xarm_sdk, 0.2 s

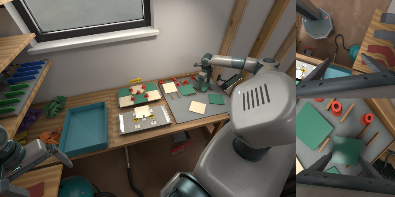R 486 -631 40, -8 -14 -99, 5 -99 13, 107. L 435 477 316, 0 0 -100, 0 100 0, 128. Base. Camera 88 289 817, 56 -43 -70, -65 -75 -6
right.set_servo_cartesian([486.1, -630.9, 40.3, 172.3, 4.9, 2.2])
right.set_gripper_position(713)
left.set_servo_cartesian([435.0, 477.5, 315.6, 179.9, -0.2, 179.9])
left.set_gripper_position(850)
base.move(0.0, 0.0, 0.0)

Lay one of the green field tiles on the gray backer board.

right.set_servo_cartesian([490.9, -618.1, 93.9, 172.4, 4.7, 2.0])
right.set_gripper_position(646)
left.set_servo_cartesian([434.9, 477.5, 315.7, 180.0, -0.1, 179.9])
